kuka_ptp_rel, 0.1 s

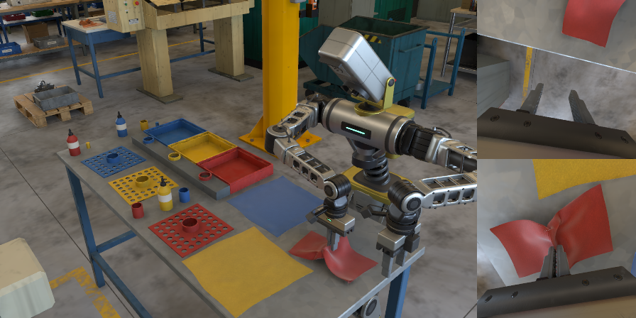R joints 89 -12 -97 72 -88 83 -95, 391 140 40, 0 0 -100, -3 -100 0, 3. L joints 112 65 -107 93 -81 93 -64, 451 368 142, 0 0 -100, -100 3 0, 51. Torso joints 373. Base. Camera 1264 751 904, -57 -67 -47, -75 66 -4

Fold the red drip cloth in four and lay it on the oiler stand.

R: PTP_REL {A1 0.66, A2 0.07, A3 0.58, A4 0.12, A5 0.46, A6 0.63, A7 0.01}
R: GRIP(4.9)
